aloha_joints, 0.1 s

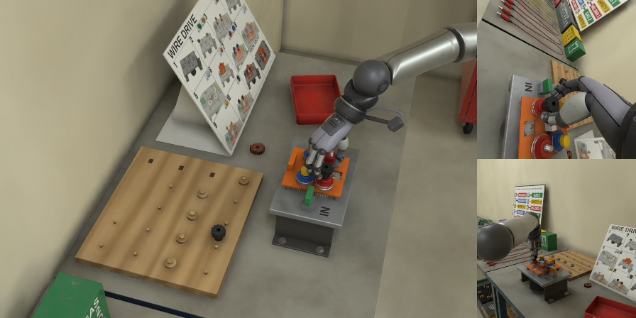R joints 148 76 38 120 -76 -53 0, 448 -199 153, -1 0 -100, 79 62 -1, 35, tips 13 15 104, 20 63 105, 6 63 105, -8 34 55. Torso joints 695. Base. Camera 534 732 1075, 7 -71 -70, -99 -10 1
[2.591, 1.319, 0.667, 2.093, -1.328, -0.917, -0.003, 0.44, 0.013, 0.015, 0.104, 0.020, 0.063, 0.105, 0.006, 0.063, 0.105, -0.008, 0.034, 0.055, 0.695, 0.000, 0.000, 0.000]

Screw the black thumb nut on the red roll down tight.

[2.409, 1.227, 0.786, 1.866, -0.863, -1.046, -0.827, 0.44, 0.013, 0.015, 0.105, 0.020, 0.063, 0.105, 0.006, 0.062, 0.105, -0.008, 0.034, 0.055, 0.695, 0.000, 0.000, 0.000]
